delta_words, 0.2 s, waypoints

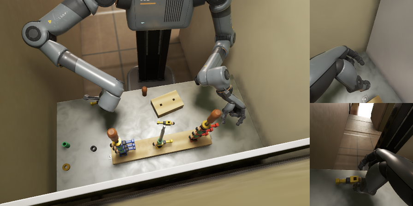R -230 882 421, -40 92 -1, 17 8 98, 26, tips 17 17 123, 26 75 125, 6 43 74, -13 40 67. L 370 782 267, -9 73 -67, -99 -14 -2, 29, tips 17 -15 123, 26 -78 125, 6 -43 75, -13 -40 66. Camera 949, 4 91 41, 100 -4 0

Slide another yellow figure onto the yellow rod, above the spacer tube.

R left 3 down 6 away 3 ccw 8 open 1t500499500i500500500m500500500r500500500 L right 0 tipaway 0t500500500i500500500m500500500r500500500
